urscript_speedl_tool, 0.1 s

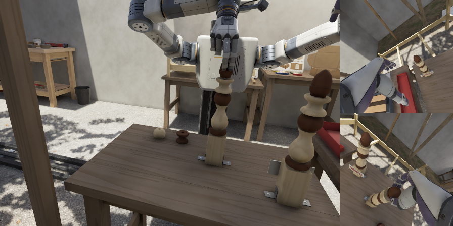R 175 73 628, 2 100 1, -23 1 -97, 28, tips 15 25 124, 24 68 125, 7 70 125, -10 41 57, -21 41 52. L 443 -65 564, 0 100 0, 8 0 100, 96, tips 15 12 123, 21 -106 124, 4 -106 125, -13 -107 122, -28 -104 102. Base. Camera 1131, 1 35 94, 100 -4 0

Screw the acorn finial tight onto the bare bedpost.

speedl(in_tool([0.000, 0.000, 0.000, -0.01, 0.01, 0.05]), a=5) # right
rq_move(218) # right
set_thumb([0.000, 0.000, 0.000]) # right
set_index([0.000, 0.000, 0.000]) # right
set_middle([0.000, 0.000, 0.000]) # right
set_ring([0.004, 0.017, -0.006]) # right
set_little([0.000, 0.000, 0.000]) # right
speedl(in_tool([0.000, 0.000, 0.000, 0.00, 0.00, 0.00]), a=5) # left
rq_move(0) # left
set_thumb([0.000, 0.000, 0.000]) # left
set_index([0.000, 0.000, 0.000]) # left
set_middle([0.000, 0.000, 0.000]) # left
set_ring([0.000, 0.000, 0.000]) # left
set_little([0.000, 0.000, 0.000]) # left
set_base([0.000, 0.000, 0.00])
